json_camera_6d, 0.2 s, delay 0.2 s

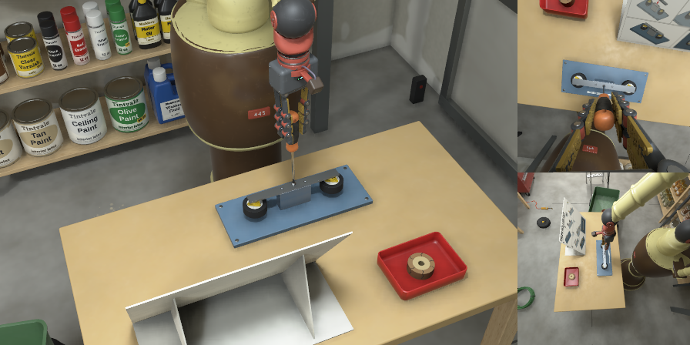R 76 -96 1410, 4 72 70, -85 40 -36, 30. Base. Camera 1166, -4 -71 -70
{"arm": {"position": [0.076, -0.096, 1.410], "rotation": [0.533, 0.575, -0.621, -0.845, 0.396, -0.359], "gripper": 0.030}, "base": [0.000, 0.000, 0.000]}

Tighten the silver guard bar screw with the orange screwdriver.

{"arm": {"position": [0.075, -0.100, 1.407], "rotation": [0.767, 0.419, -0.485, -0.640, 0.549, -0.538], "gripper": 0.021}, "base": [0.000, 0.000, 0.000]}
